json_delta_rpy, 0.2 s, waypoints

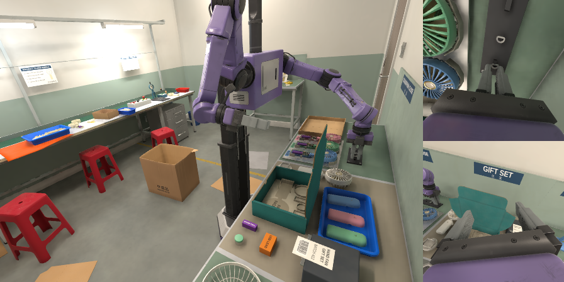R 310 -439 341, 94 27 -21, 33 -88 34, 94. L 533 72 35, 0 0 -100, 100 10 0, 14. Base. Camera 574 -992 574, -61 68 -41, 77 63 -11

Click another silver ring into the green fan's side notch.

{"right": {"position": {"x": -0.1, "y": 0.0, "z": 0.1}}, "left": {"position": {"x": -19.2, "y": 0.2, "z": 38.4}, "rotation": {"roll": 0.1, "pitch": 0.0, "yaw": 0.1}, "grip": 0.00}, "base": {"forward": 0.1, "left": 0.0, "turn_left": 0.0}}
